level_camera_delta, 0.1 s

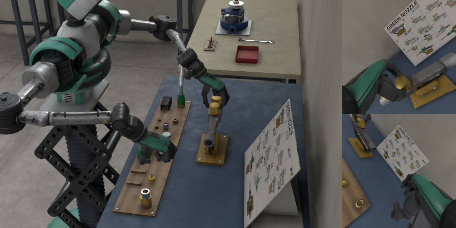R -68 925 1200, 0 100 0, 97 0 23, 27, tips 16 17 107, 16 76 107, 6 44 74, -10 40 66, -21 39 60. L 143 983 1638, 3 100 -3, -98 4 20, 36, tips 16 -20 124, 24 -71 126, 6 -71 125, -10 -40 66, -22 -39 60. Base. Camera 1969, -2 53 85, 100 3 0

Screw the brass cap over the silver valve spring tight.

R500500500500500500501t499500500i500500500m500500500r500500500l500500500 L500499501500554500482t502470491i498515496m500513495r500500498l501500498 B500500500
